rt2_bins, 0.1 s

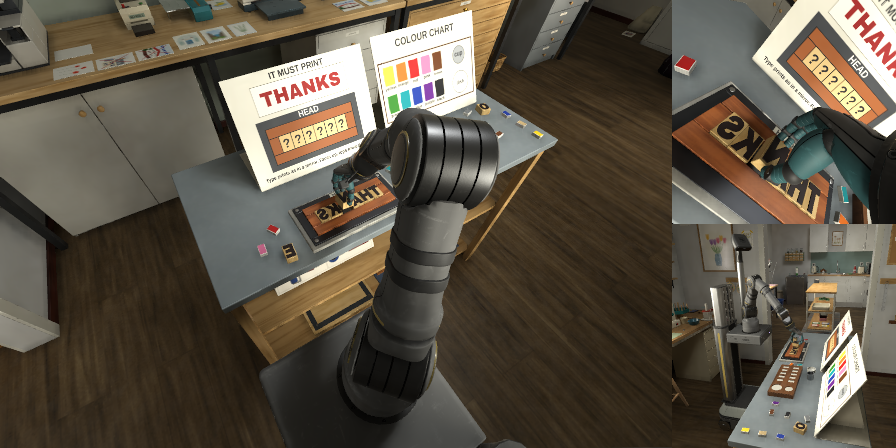R 458 -168 67, -12 7 -99, 99 2 -12, 38, tips 14 10 105, 18 61 105, 3 61 105. Base. Camera 3 121 666, 51 -30 -80, -50 -86 0

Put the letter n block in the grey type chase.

0 128 128 126 128 128 128 180 128 128 128 128 128 128 128 128 128 128 128 128
